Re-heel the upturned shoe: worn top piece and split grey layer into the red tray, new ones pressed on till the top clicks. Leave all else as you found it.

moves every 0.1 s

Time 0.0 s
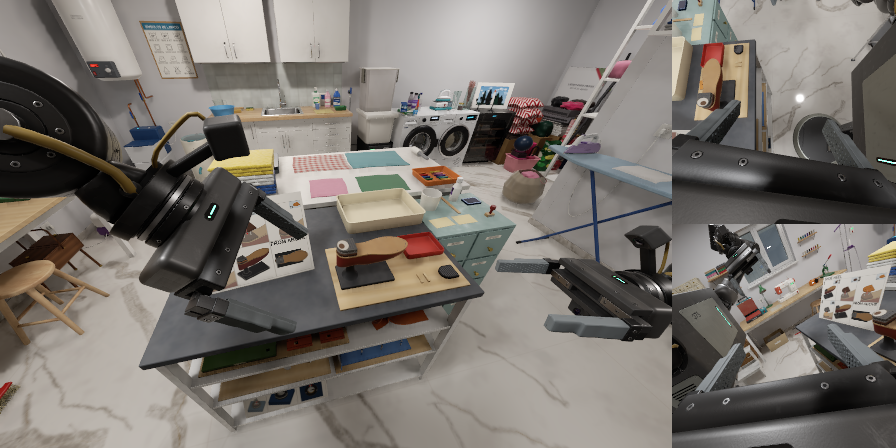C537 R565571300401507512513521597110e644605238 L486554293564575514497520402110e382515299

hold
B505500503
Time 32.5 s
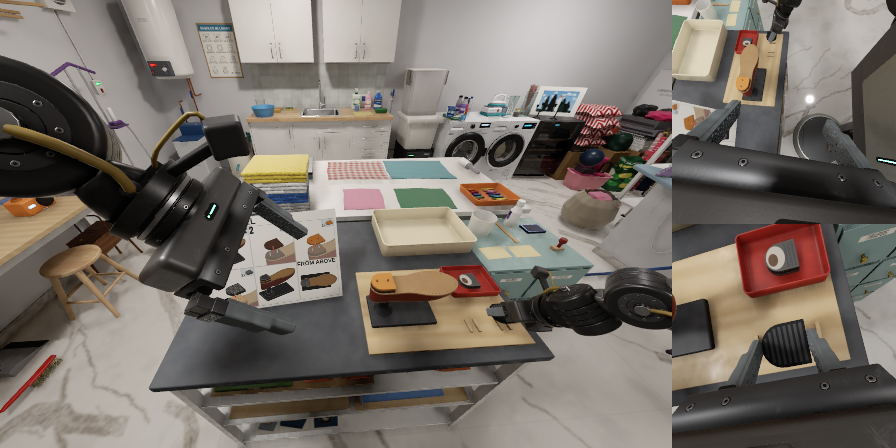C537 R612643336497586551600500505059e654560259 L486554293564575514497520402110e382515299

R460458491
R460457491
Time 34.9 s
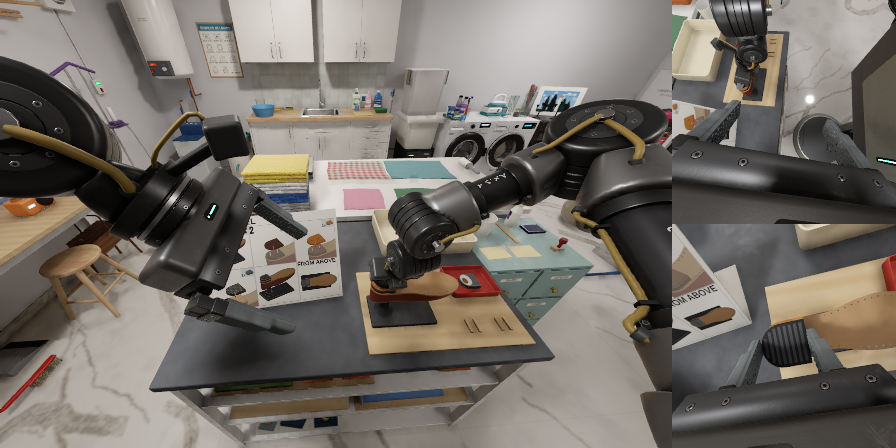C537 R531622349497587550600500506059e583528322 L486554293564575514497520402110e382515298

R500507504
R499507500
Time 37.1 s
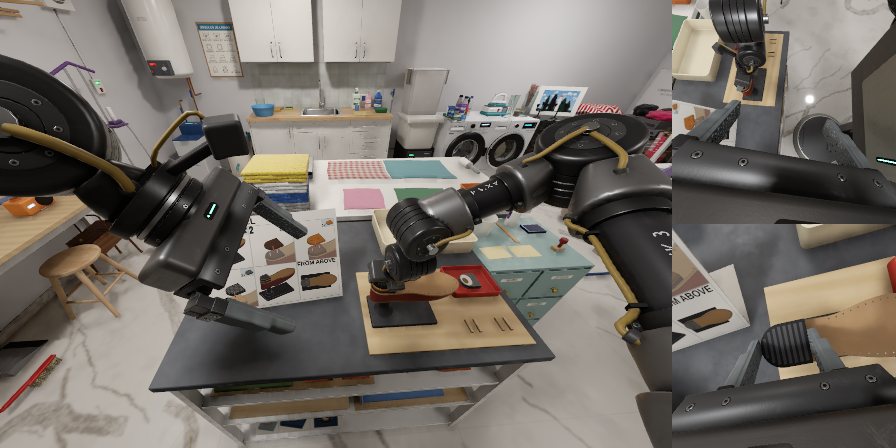C537 R531626350497587550600500506061e583532323 L486554293564575514497520402110e382515298

hold
R501496499500500500512
hold
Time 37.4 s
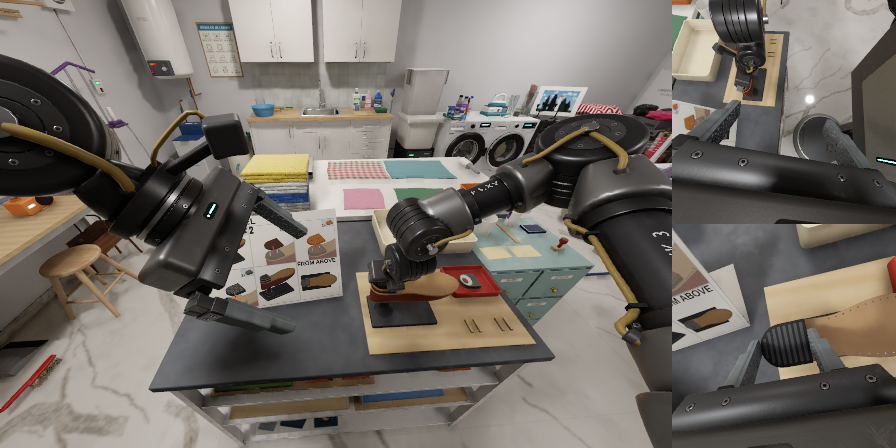C537 R531626350497587550600500506061e583532323 L486554293565575514497520402110e382515298

hold
hold
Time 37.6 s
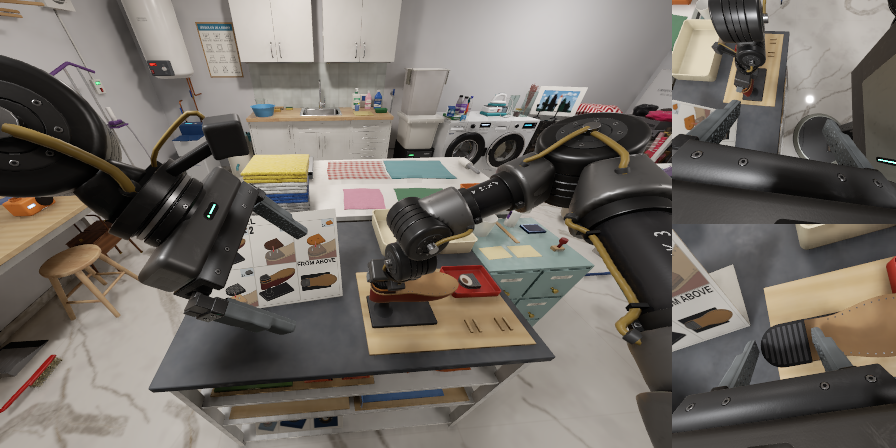C537 R531625350497587550600500506073e583532323 L486554293565575514497520402110e382515298

hold
hold
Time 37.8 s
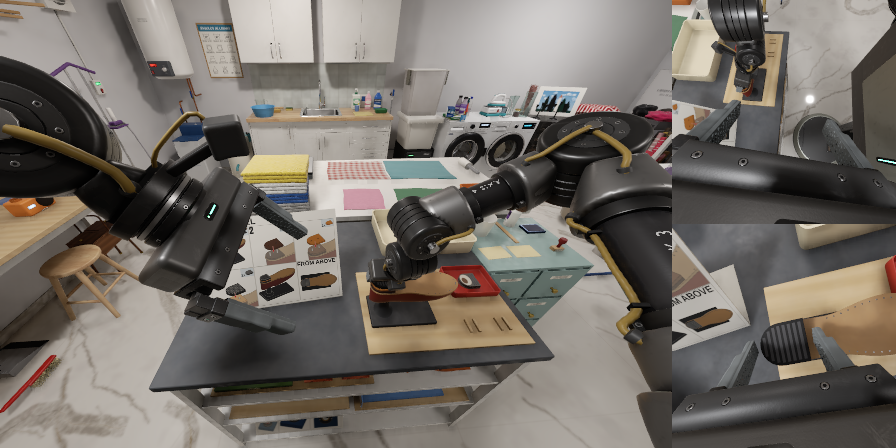C537 R531625350497587550600500506073e583531324 L486554293564575514497520402110e382515299

hold
hold
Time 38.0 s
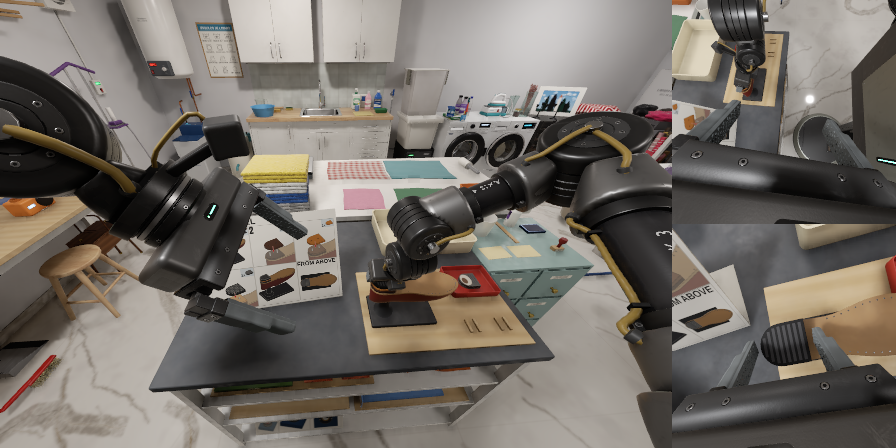C537 R531625350497587550600500506073e583531323 L486554293564575514497520402110e382515298

hold
hold
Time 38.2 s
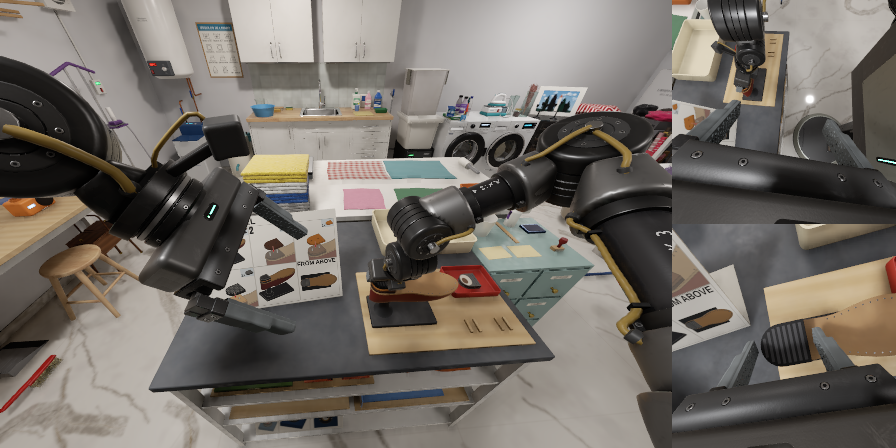C537 R531625350497587550600500506073e583531323 L486554293564575514497520402110e382515298

R500491499e499489497
R501481498
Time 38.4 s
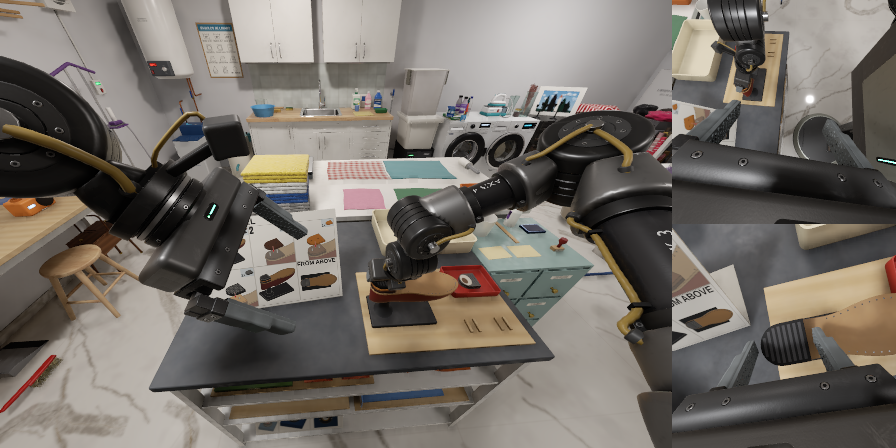C537 R531624350497587550600500506073e583530323 L486554293564575514497520402110e382515299

R502471491
R504465483
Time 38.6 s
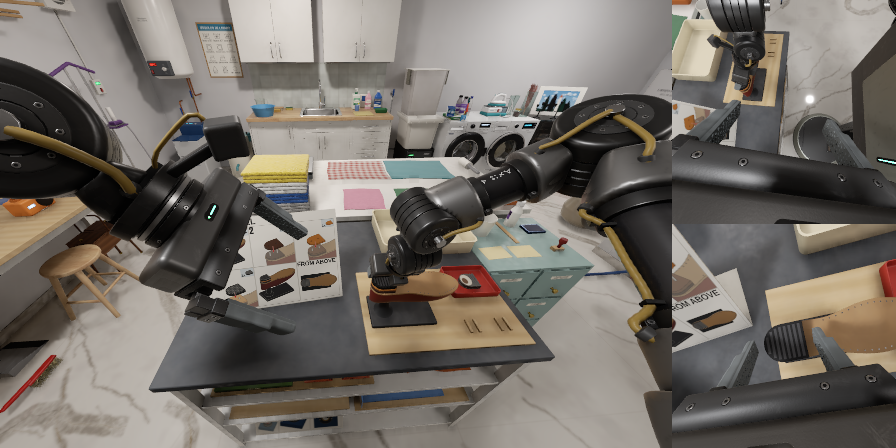C537 R532618349497587550600500506073e584525321 L486554293565575514497520402110e382515298

R506461476
R508463472
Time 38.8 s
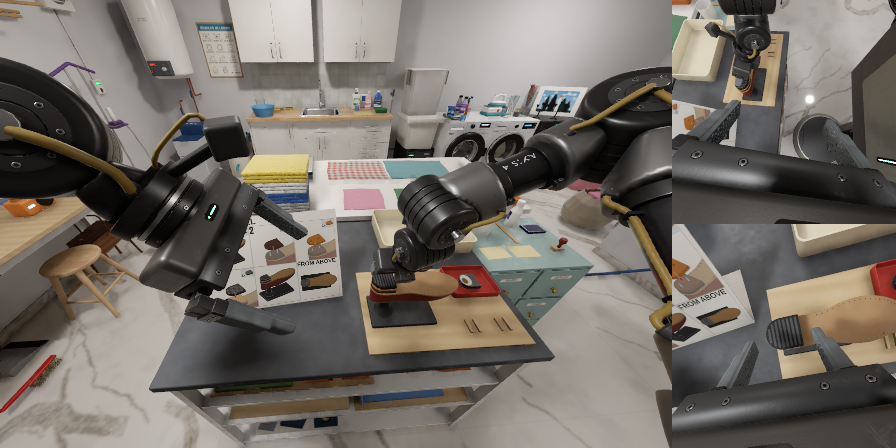C537 R533610344497586550600500506073e585518318 L486554293565575514497520402110e382515299

R508470475e503466480
R506478481e500470481
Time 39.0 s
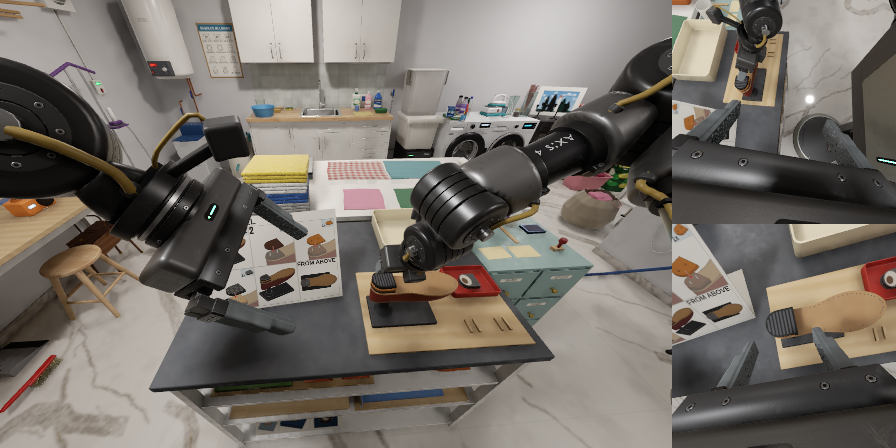C537 R534603339497586550600500506073e586511314 L486554293565575514497520402110e382515299

R503488489
hold
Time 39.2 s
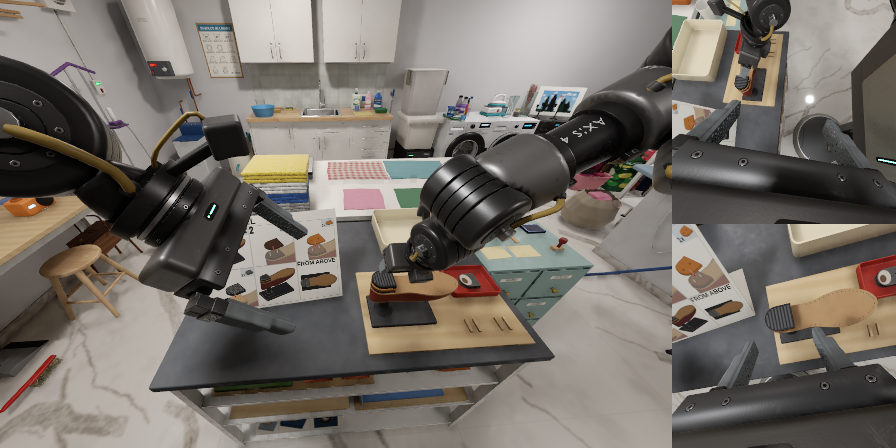C537 R535600336497586550600500506073e586506311 L486554293564575514497520402110e382515299

R500500500
hold
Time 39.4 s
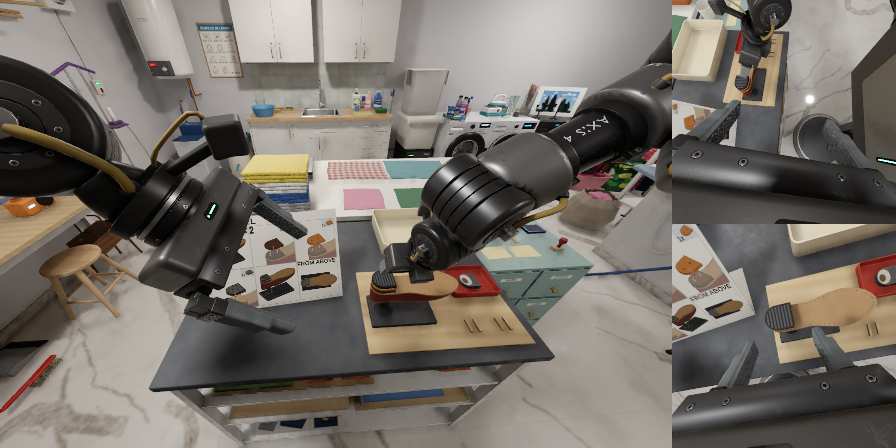C537 R535600336497587550600500506073e586506311 L486554293565575514497520402110e382515299

hold
hold
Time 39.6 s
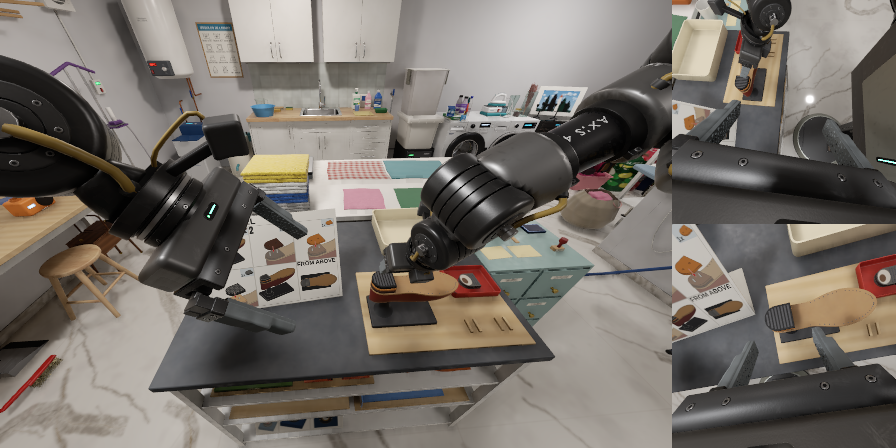C537 R535600336497587550600500506073e586506310 L486554293564575514497520402110e382515298

hold
hold
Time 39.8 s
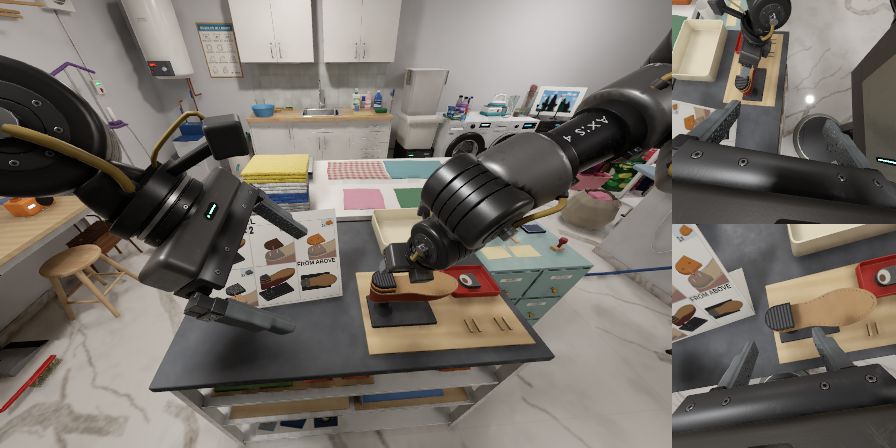C537 R535600336497587550600500506073e586506311 L486554293564575514497520402110e382515299

hold
hold
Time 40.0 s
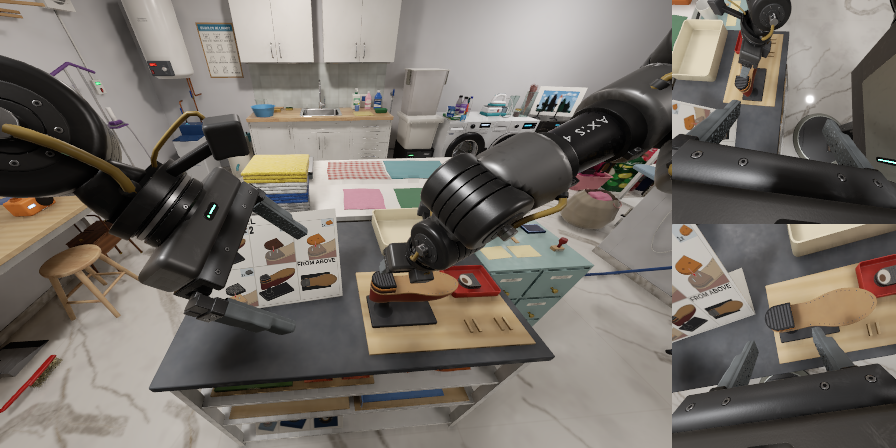C537 R535600336497587550600500506073e586506311 L486554293564575514497520402110e382515299

hold
hold
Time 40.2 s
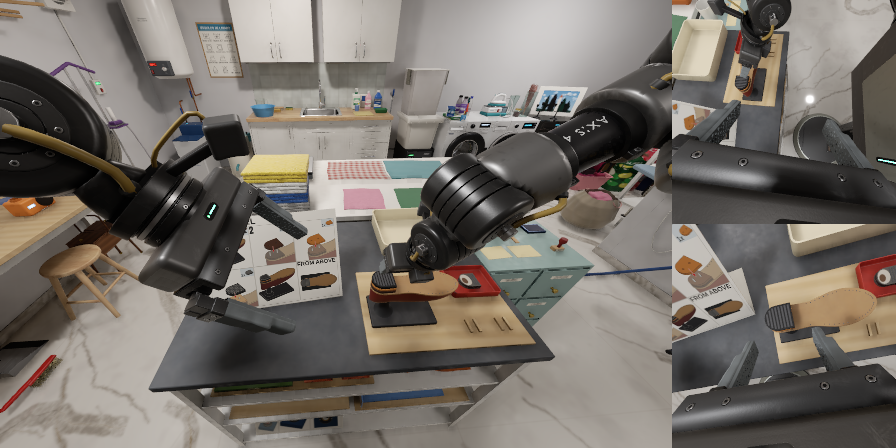C537 R535600336497587550600500506073e586506310 L486554293564575514497520402110e382515298

hold
hold
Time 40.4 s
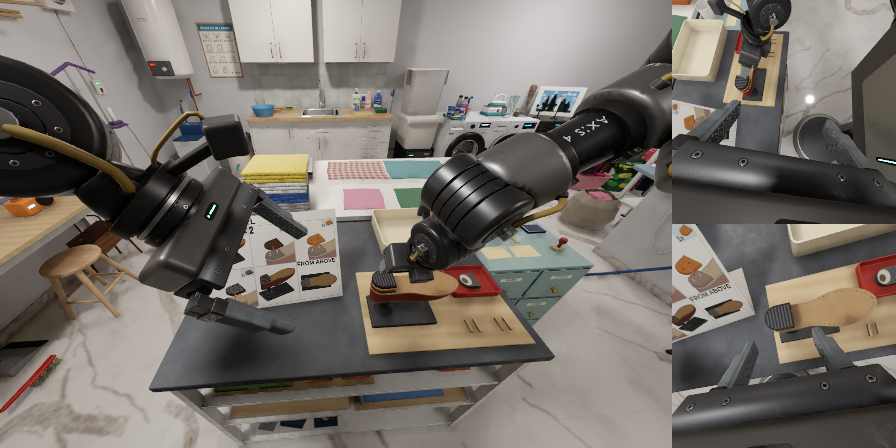C537 R535600336497587550600500506073e586506311 L486554293564575514497520402110e382515299

done
